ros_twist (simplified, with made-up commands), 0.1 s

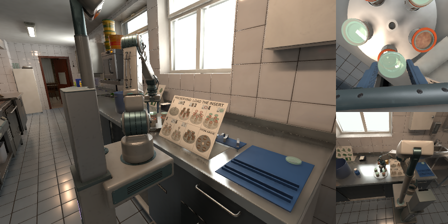R 371 343 147, 0 0 -100, 75 -66 0, 57. Base. Camera -233 -610 429, 59 76 -25, 78 -62 -3

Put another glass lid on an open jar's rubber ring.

twist: {linear: {x: -0.021, y: 0.009, z: -0.057}, angular: {x: -0.01, y: -0.03, z: 0.08}}
gripper: {position: 0.049}
cmd_vel: {linear: {x: 0.000, y: 0.000}, angular: {z: 0.00}}
